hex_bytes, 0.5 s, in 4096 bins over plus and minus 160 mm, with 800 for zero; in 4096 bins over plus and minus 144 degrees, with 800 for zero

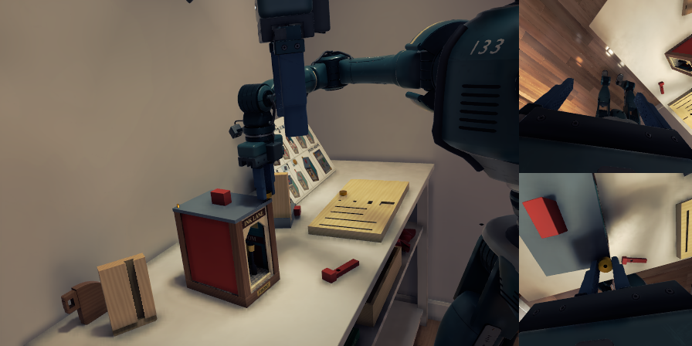R -19 314 913, 0 100 0, 58 0 82, 23. L 24 70 449, 0 100 0, -2 0 100, 110. Base. Camera 540, -3 28 96, 99 11 0

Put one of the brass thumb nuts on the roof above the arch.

8017FF8007FA7FEB6AFF6800800800800800800000800800800
